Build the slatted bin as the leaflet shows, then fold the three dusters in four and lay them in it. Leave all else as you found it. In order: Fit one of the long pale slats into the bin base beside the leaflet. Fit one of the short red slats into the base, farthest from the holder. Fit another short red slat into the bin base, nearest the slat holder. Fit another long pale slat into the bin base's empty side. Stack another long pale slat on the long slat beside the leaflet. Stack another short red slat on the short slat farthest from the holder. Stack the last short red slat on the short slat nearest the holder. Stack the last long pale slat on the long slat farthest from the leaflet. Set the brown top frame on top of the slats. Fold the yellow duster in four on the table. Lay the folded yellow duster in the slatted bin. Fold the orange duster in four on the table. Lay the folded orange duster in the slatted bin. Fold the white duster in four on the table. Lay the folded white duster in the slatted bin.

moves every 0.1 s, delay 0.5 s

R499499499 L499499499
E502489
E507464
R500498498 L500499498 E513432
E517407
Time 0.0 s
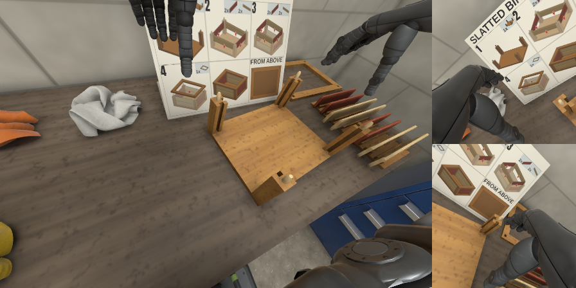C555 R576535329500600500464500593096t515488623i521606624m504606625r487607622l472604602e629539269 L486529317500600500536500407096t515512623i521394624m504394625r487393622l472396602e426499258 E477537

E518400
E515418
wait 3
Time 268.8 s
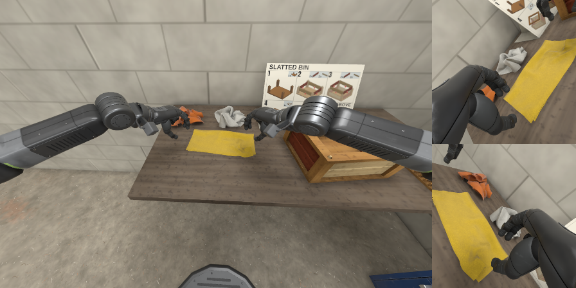C545 R532586354486596526454470584040t515519624i524574625m507574625r490540566l479539560e616553277 L465587358519595523439530427040t515481624i524426625m506426625r490460566l479461559e379556282 E503535

hold
L496494492501500499500
hold
hold
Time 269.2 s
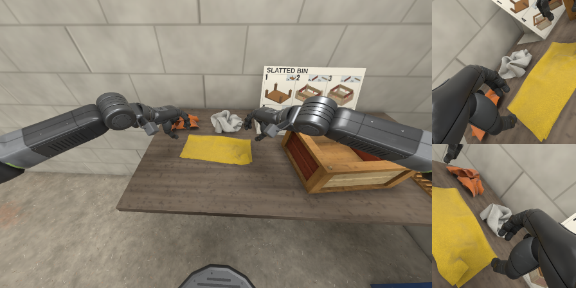C545 R532587354485596525454471584040t515519624i524574625m507574625r490540566l479539560e615553275 L465588357519596522438529427040t515481624i524426625m506426625r490460566l479461559e378556280 E503535

hold
hold
hold
hold
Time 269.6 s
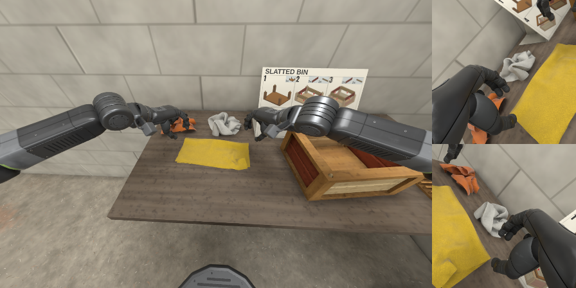C545 R532586353486595526454470584040t515519624i524574625m507574625r490540566l479539560e616553276 L465586357520595523439530427040t515481624i524426625m506426625r490460566l479461559e378556281 E503535

hold
R500499499
hold
R498500500500498499500t500494500i500505500m500506500
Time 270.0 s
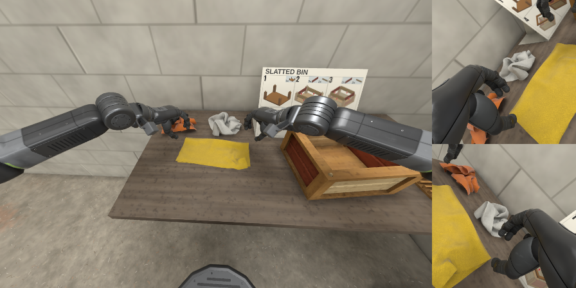C545 R532587354486596526454471584040t515519624i524574625m507574625r490540566l479539560e615553276 L465587358520595523439530427040t515481624i524426625m506426625r490460566l479461559e379556281 E503535

R494500500499495498500t500492500i500508500m500508500
R488502500498491497500
R482504501496487496500
R478505502496484495500
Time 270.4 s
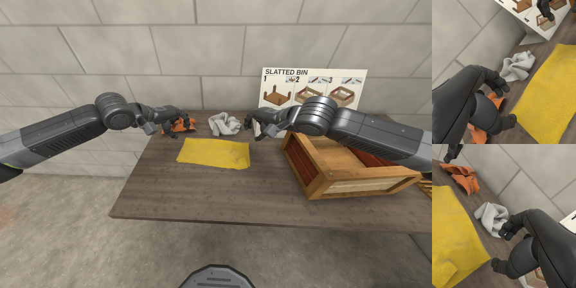C545 R532587354486596526454470584040t515519624i524574625m507574625r490540566l479539560e615553277 L465587358520595523439530427040t515481624i524426625m506426625r490460566l479461559e379556281 E503535

R477504503495483495500
R477505503496483495500
R477505502496483495500
R477505502496482494500
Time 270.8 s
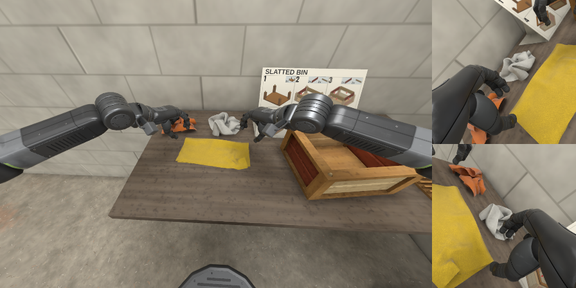C545 R528588354487597522444475579055t515512624i524582625m507582625r490540566l479539560e612552280 L465587358520595523439530427040t515481624i524426625m506426625r490460566l479461559e379556281 E503535

R478505502496483494500
R477505502496483495500
R478505502496483495500e469501518
R477506502496483495500e466501518
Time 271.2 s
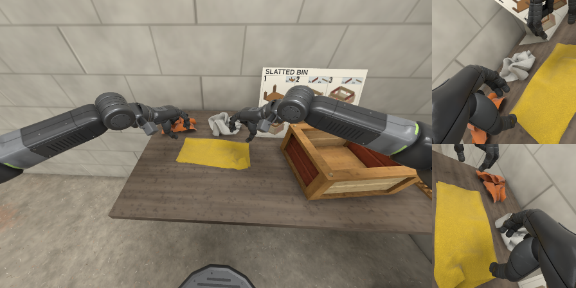C545 R519590355490599513426484565056t515512624i524582625m507582625r490540566l479539560e604552287 L465587358520595523439530427040t515481624i524426625m506426625r490460566l479461559e379556281 E503535

R478509502497483495500e465504517
R478516501497482496500e466511515
R479523502499482498500e468516512
R481526501500484500500e472518509
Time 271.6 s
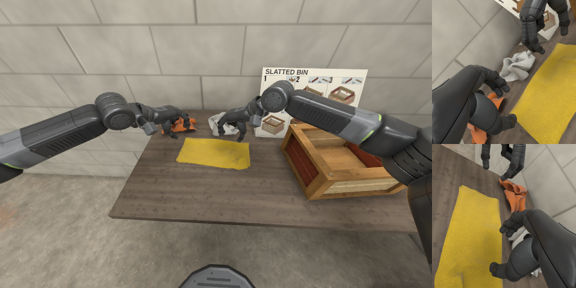C545 R510593356495600505412494546056t515512624i524582625m507582625r490540566l479539560e593553294 L465587358520595523439530427040t515481624i524426625m506426625r490460566l479461559e379556281 E503535

R485521501500487500500
R491513499500491500500
R496506499
R500501499
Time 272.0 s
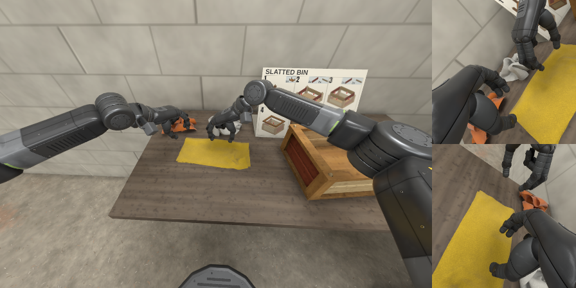C545 R501599357500600500403500524056t515512624i524582625m507582625r490540566l479539560e580555300 L465587357520595523439530427040t515481624i524426625m506426625r490460566l479461559e379556281 E503535

hold
hold
hold
R501501499
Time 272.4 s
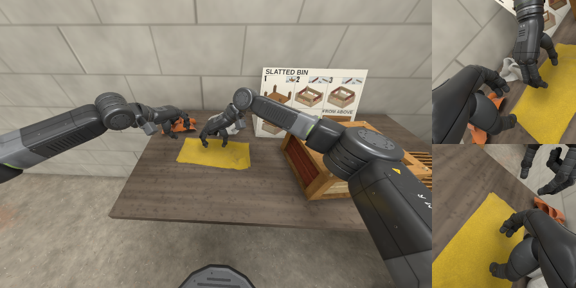C545 R496606358500600500401500510056t515512624i524582625m507582625r490540566l479539560e574560302 L465587357520595523439530427040t515481624i524426625m506426625r490460566l479461559e379556281 E503535

R501503499
R502507499
R502508498
R501510498
R501509498
R501508499
